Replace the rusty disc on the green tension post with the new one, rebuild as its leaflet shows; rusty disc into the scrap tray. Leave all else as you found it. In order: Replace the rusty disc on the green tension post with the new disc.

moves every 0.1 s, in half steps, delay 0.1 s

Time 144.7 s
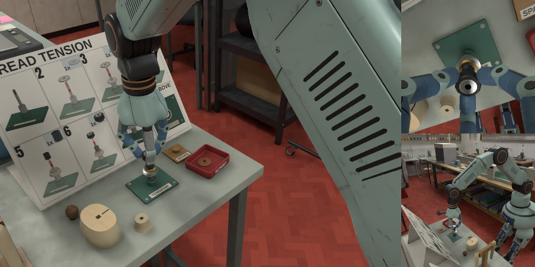C536 R477613384500600500595500469021t500481646i516509646m484509647e516506321

R499500502500562500500t500503499i497498499m503498499
R500500500500522500500t500499500i501501500m499501500
R500500500t500497500i503501500m497501500
Rt500495500i504502500m496502500
Rt500494500i505503500m494503500
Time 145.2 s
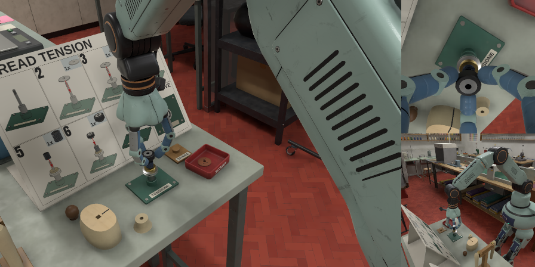C536 R477613384500600500569500428025t500479647i518510647m483510647e516506321

Rt500497500i503502500m496502500
hold
R500500500500492500500
R500500500500454500500
R500500500500412500500
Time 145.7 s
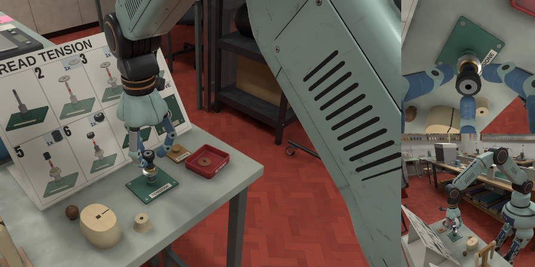C536 R477613384500600500571500430035t500475647i522512647m478512647e516506321

R500500500501392498500
R500500500501392498500
R500500500500392500500
R500500500500390500500
R500500500500390500500
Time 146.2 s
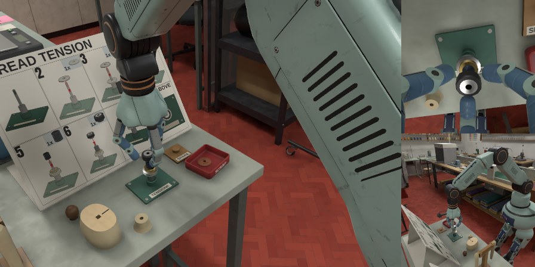C536 R477613384500600500599500516035t500475647i522512647m478512647e516506321

R500500500500388500500
R500500500500390500500
R500500500500390500500
R500500500500390500500
R500500500501390498500
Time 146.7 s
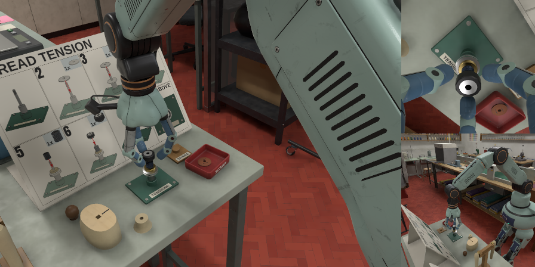C536 R477613384500600500535500594035t500475647i522512647m478512647e516506321

R500500500501388498500
R500500500500388500500
R500500500500392500500
R500500500501392498500
R500500500501390498500
